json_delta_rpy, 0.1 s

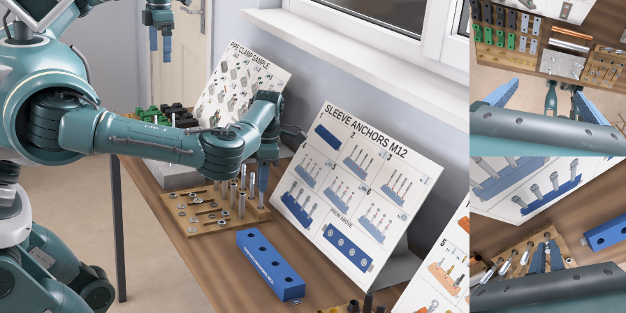R 532 -147 854, -1 0 -100, -27 -96 1, 10. L 402 253 1089, 0 0 -100, 0 -100 0, 110. Base. Camera -84 -1330 1547, 38 82 -42, 92 -40 4

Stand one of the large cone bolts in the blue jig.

{"right": {"position": {"x": -0.2, "y": -0.1, "z": 9.8}, "grip": 0.00}}
